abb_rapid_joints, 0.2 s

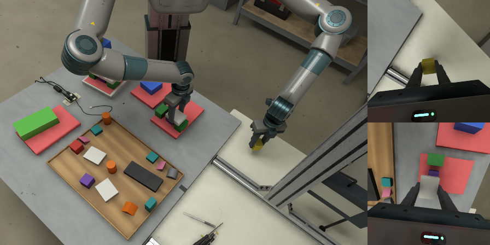R joints 81 22 -114 115 -111 69 -120, 456 -59 103, 0 0 -100, -63 78 0, 57. L joints 86 35 -124 86 -92 53 -130, 632 273 66, 1 0 -100, 5 100 0, 38. Torso joints 817. Base. Camera 1087 -263 1015, -53 21 -82, 21 97 11
T_ROB_R: MoveAbsJ [80.8,21.9,-114.4,115.3,-110.8,69.3,-119.9], vmax, fine, tool0;
T_ROB_R: g_MoveTo 56.7;
T_ROB_L: MoveAbsJ [86.1,35.1,-124.3,85.9,-91.7,53.3,-130.2], vmax, fine, tool0;
T_ROB_L: g_MoveTo 37.7;
Set_torso [817.0];
Set_base [0.0,0.0,0.0];

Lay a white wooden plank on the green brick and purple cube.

T_ROB_R: MoveAbsJ [80.0,20.0,-114.1,114.1,-111.1,69.3,-119.4], vmax, fine, tool0;
T_ROB_R: g_MoveTo 46.7;
T_ROB_L: g_MoveTo 0.0;
Set_base [0.1,0.0,0.0];
